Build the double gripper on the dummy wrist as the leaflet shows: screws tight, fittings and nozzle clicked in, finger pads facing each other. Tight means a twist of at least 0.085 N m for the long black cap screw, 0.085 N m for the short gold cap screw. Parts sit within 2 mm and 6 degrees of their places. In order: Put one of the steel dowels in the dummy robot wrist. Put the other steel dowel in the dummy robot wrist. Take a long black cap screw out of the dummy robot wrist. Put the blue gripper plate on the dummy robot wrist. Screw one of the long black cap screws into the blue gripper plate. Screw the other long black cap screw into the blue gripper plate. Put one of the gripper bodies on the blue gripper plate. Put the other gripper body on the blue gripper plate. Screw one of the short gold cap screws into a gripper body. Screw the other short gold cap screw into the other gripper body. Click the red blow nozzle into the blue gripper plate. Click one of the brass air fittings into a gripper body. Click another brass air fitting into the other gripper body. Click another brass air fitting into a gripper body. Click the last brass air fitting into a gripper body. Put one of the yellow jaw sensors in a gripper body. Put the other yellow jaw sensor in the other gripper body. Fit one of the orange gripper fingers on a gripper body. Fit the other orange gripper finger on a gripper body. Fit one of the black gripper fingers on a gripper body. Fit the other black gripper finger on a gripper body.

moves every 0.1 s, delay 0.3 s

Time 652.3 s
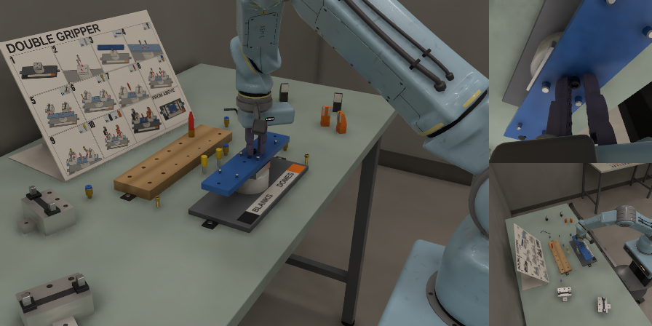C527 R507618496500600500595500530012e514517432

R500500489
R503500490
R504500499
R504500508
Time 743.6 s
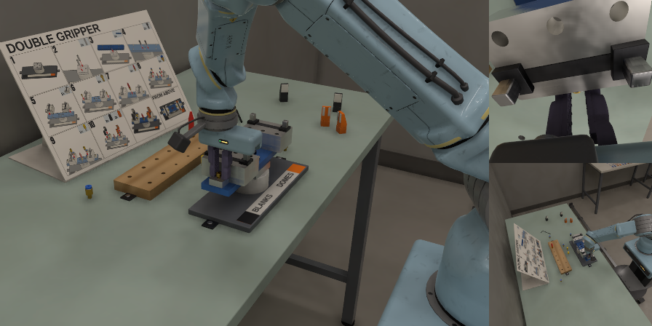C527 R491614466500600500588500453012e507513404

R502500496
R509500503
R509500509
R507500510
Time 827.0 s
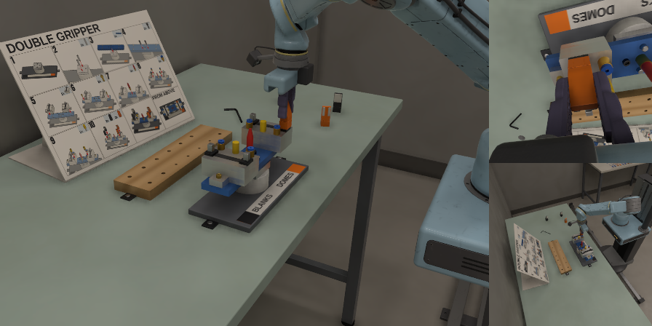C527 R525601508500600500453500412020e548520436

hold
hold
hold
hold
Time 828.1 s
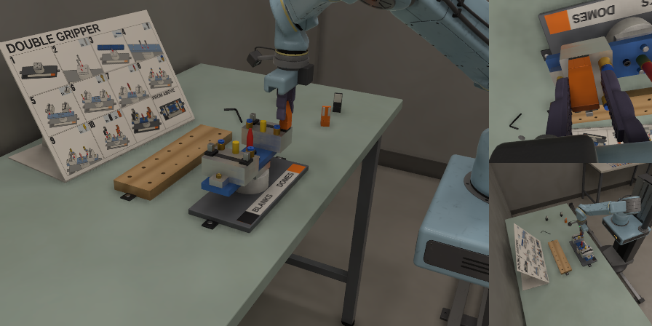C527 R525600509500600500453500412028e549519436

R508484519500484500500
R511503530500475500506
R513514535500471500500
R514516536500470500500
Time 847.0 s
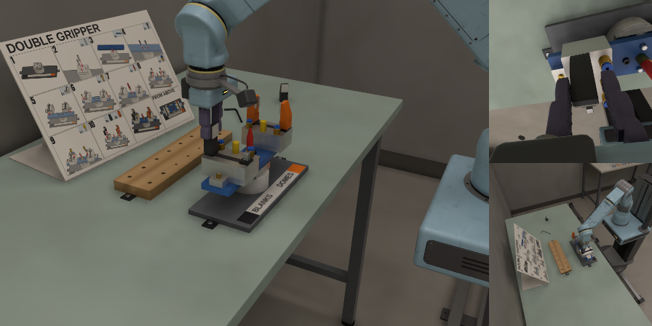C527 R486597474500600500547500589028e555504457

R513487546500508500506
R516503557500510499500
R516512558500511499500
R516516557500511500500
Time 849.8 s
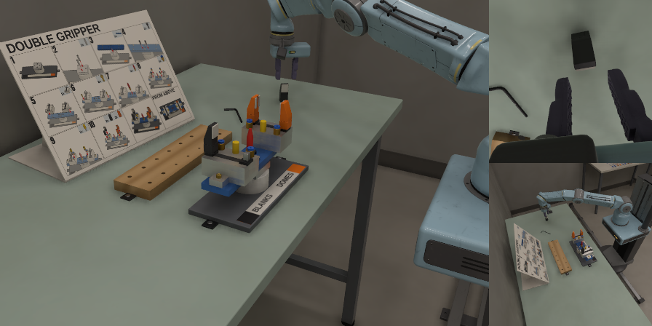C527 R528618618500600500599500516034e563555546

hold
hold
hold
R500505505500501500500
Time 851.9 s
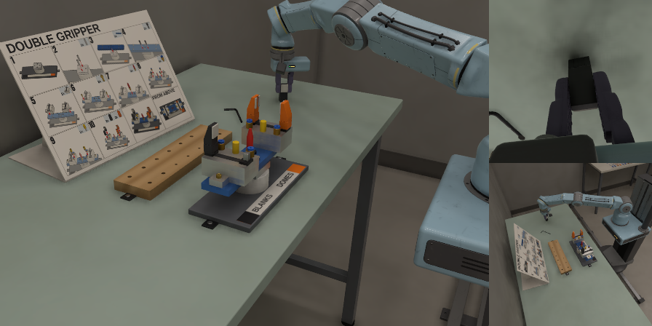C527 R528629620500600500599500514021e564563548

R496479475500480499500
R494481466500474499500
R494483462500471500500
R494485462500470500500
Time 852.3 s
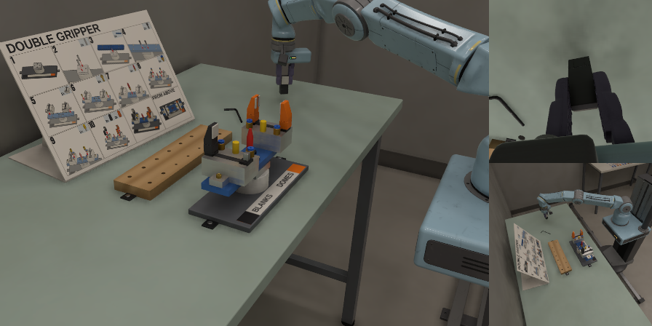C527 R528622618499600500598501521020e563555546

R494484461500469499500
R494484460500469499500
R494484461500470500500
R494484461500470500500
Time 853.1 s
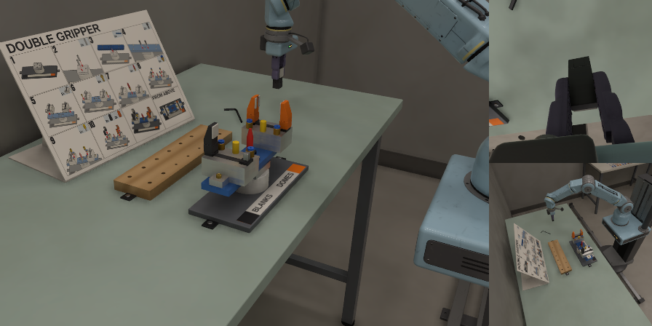C527 R522606582500600500539500592020e562516521

R493484460499469499500
R494484462500469500500
R494485462500470500500
R494485462500470500500
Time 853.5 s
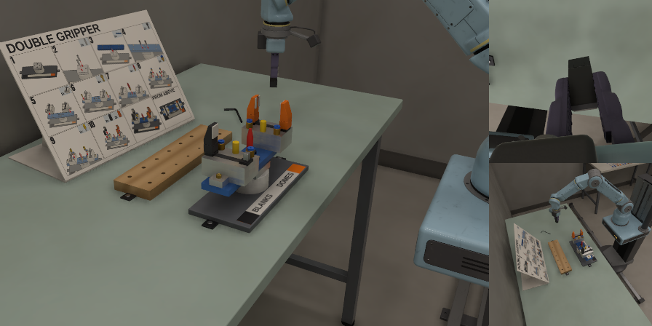C527 R520600565500600500493500600020e566506511

R494485460500469500500
R494485461500470500500
R494484461500470500500
R494484461499470500500
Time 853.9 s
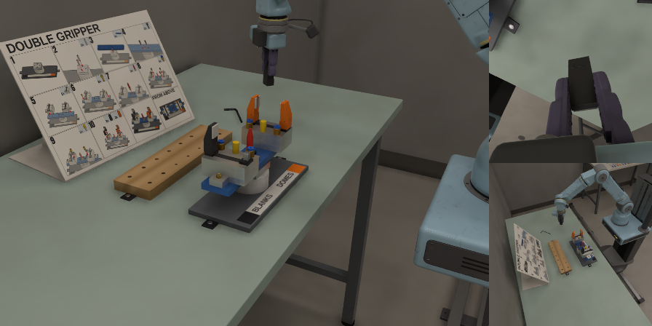C527 R517593548500600500448500586020e571498504

R494484461499469500500
R494485461500470500500
R494485461500470500500
R494485461500470500500
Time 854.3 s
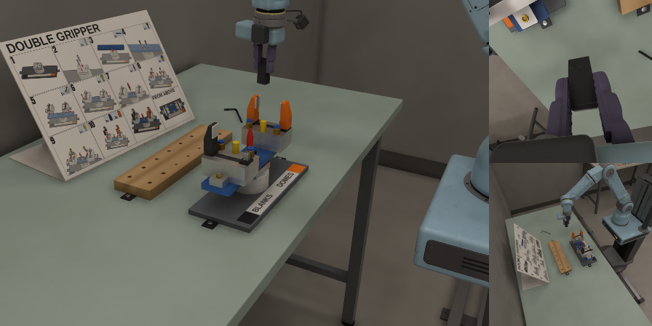C527 R515586531500600500415500553020e576493497

R494485462500470500500
R494485460500469500500
R494484460500469500500
R494485461499470500500
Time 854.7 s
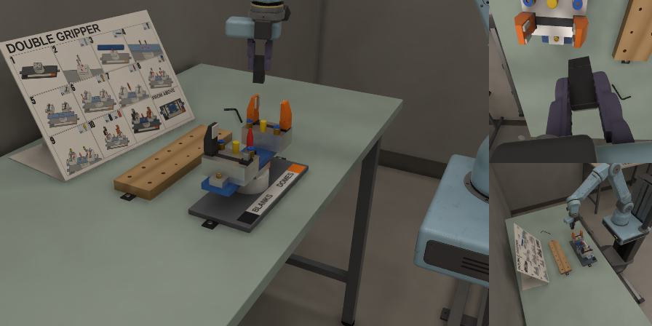C527 R512580514500600500400500509020e580489491

R494485461499470500500
R494484461500469500500
R494485461500470500500
R494487461500470500500
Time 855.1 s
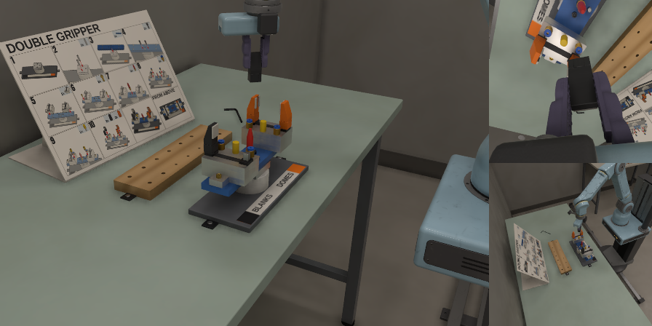C527 R509573496500600500407500463020e582487487

R494492463500470500500e496500489
R495512469500475500500
R496536476499482500500
R498552488499491500500
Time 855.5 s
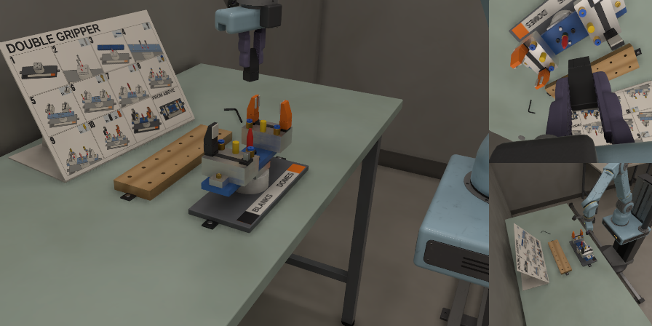C527 R507567481500600500430500428020e582486484

R499555496500497500500
R500545499
R500532500
R501517500
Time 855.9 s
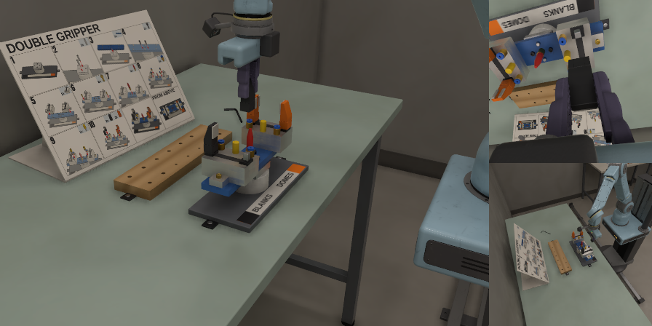C527 R505583471500600500453500412020e572491483

hold
hold
hold
R500502500
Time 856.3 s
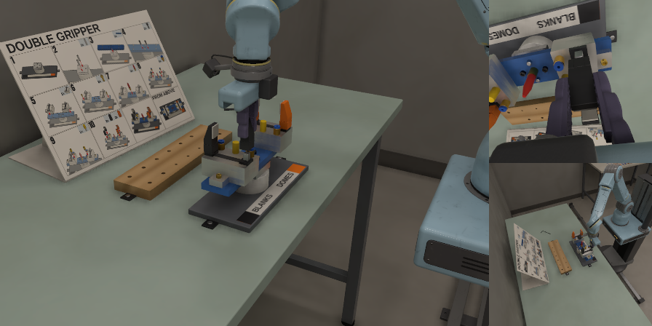C527 R505595471500600500454500411020e568494484

R500504500
R500507500
R500509500
R500511500
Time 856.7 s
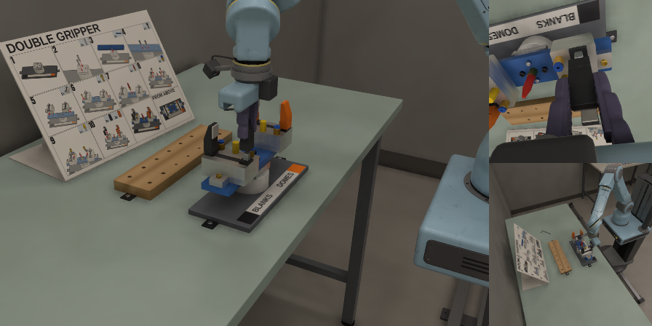C527 R505596471500600500453500412020e568495484

R501510500
R500506500
R500502500
hold
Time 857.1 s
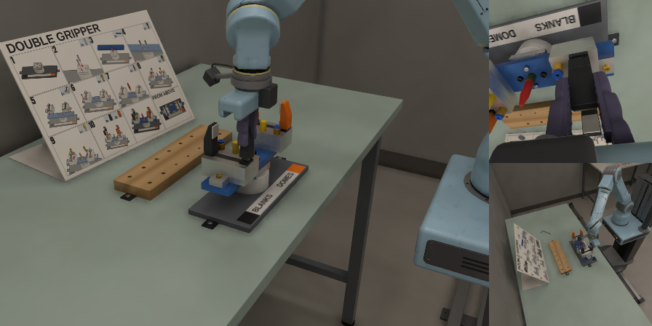C527 R505600471500600500453500411020e565496484

hold
R500502500500500500514
R500502500500500500507
hold
R500500500
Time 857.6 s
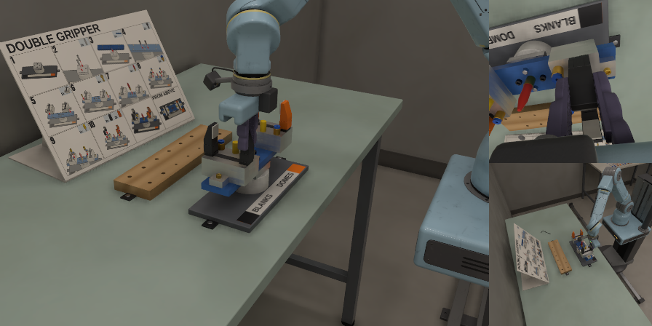C527 R505601471500600500453500411020e565496484

hold
hold
R500498501
R501496501
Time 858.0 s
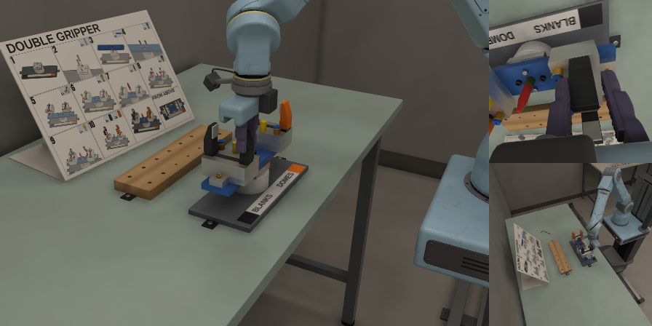C527 R505601471500600500454500411028e565497484

R501488501
R500478501
R497470505
R493467513
R486473528
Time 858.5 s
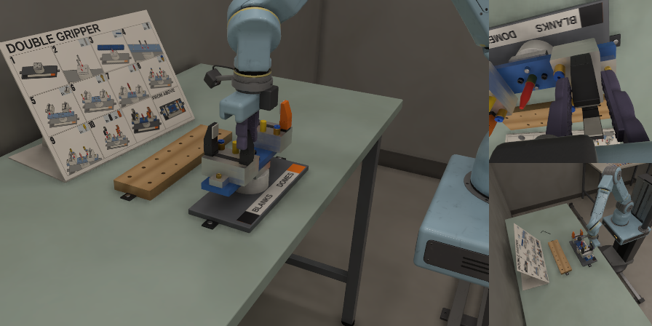C527 R506597471500600500453500412028e568494484

R479483540500500500522
R474487549
R474487550
R476488548e489517528
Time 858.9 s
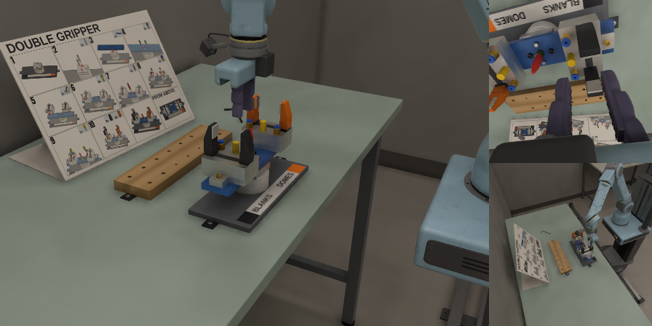C527 R503586477500600500454500411028e571493487

R477489545e490523541
R481491538e493525544
R486493529e495524537
R492496515500500500500e497516522
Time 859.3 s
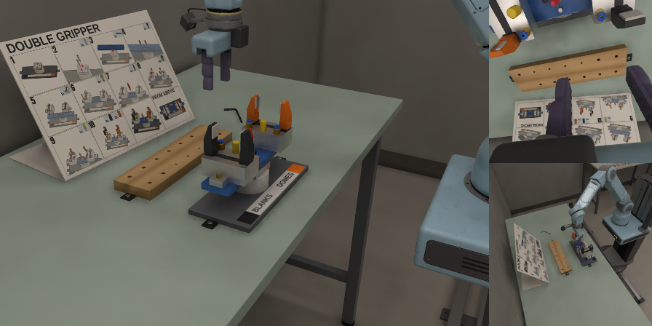C527 R490579501500600500454500411050e566501502

hold
hold
hold
R500500500
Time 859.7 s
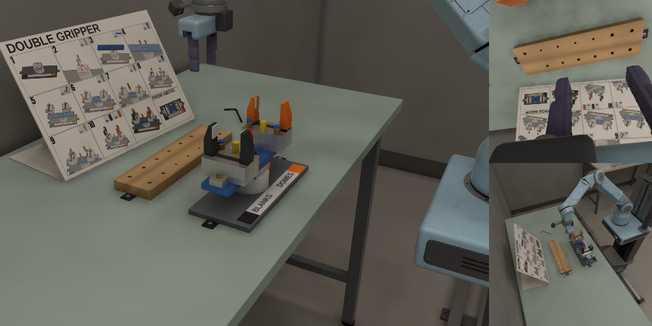C527 R485577511500600500453500412050e565508513

hold
hold
hold
hold
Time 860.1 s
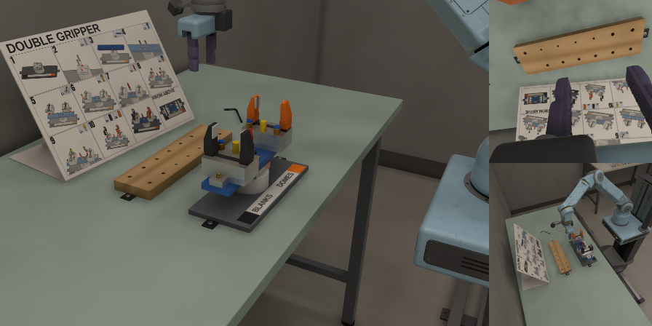C527 R485577511500600500453500411050e565508512

hold
hold
hold
hold
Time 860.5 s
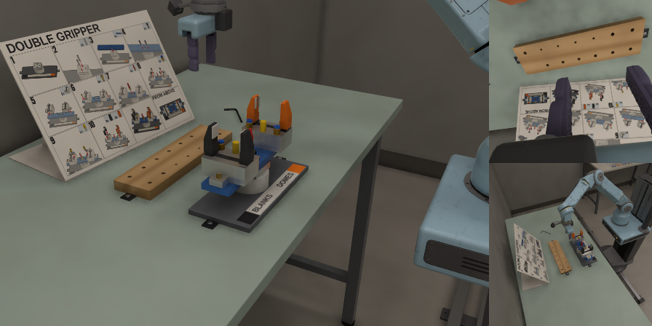C527 R485577511500600500453500411050e565508512

hold
hold
hold
hold
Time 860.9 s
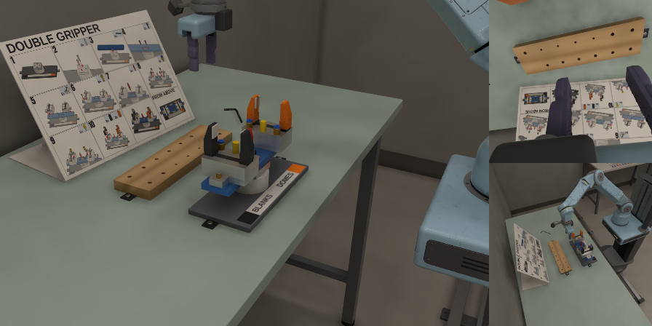C527 R485577511500600500453500411050e564508512

done
